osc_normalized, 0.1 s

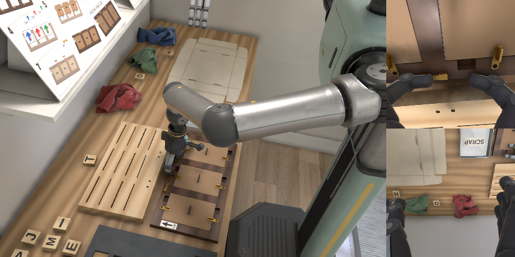R 528 -281 408, 0 0 -100, 0 100 0, 126, tips 0 -75 145, 23 74 147, 0 74 147, -23 74 147. L 532 94 19, 1 0 -100, 23 97 0, 45, tips 0 34 129, 23 -102 129, 0 -29 124, -23 -103 129. Base. Camera 414 912 963, 6 -73 -68, -99 -15 8

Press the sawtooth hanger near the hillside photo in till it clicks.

[0.000, 0.000, 0.000, 0.000, 0.000, 0.000, -1.00, 0.000, 0.000, 0.000, 0.000, 0.000, 0.000, 0.000, 0.000, 0.000, 0.000, 0.000, 0.000, 0.000, 0.000, 0.000, 0.000, 0.000, 0.000, 0.16, 0.000, 0.000, 0.000, 0.000, 0.000, 0.000, 0.000, -0.006, 0.006, 0.000, 0.000, 0.000, 0.000, 0.000, 0.000]
